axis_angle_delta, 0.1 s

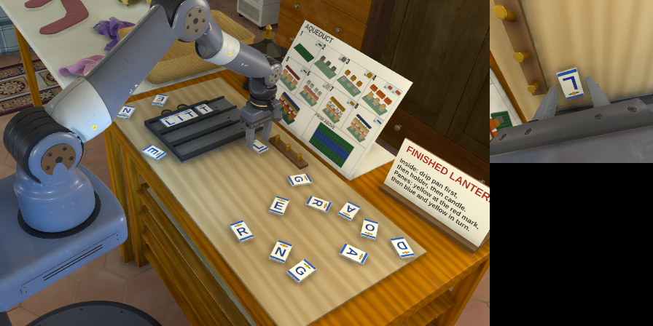R 638 -15 36, -1 0 -100, -100 4 1, 51. Base. Camera -203 -763 878, 56 53 -64, 72 -69 6

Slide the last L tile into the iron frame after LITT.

position: 0.1 0.0 -1.0; rotation: -0.05 0.12 -0.99 0.5; gripper: 4.0
base: 0.0 0.0 0.0
